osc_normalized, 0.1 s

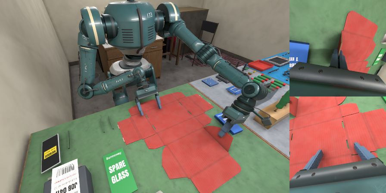R 362 -45 820, 66 2 -75, 2 -100 0, 100. L 640 157 843, 9 -44 -89, 1 -90 44, 2. Base. Camera 797 -278 1330, -70 32 -64, 42 91 -1

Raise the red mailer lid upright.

[0.000, 0.000, -0.004, 0.000, 0.000, 0.000, -0.82, 0.000, 0.000, 0.000, 0.000, 0.000, 0.000, 1.00, 0.000, 0.000, 0.000]
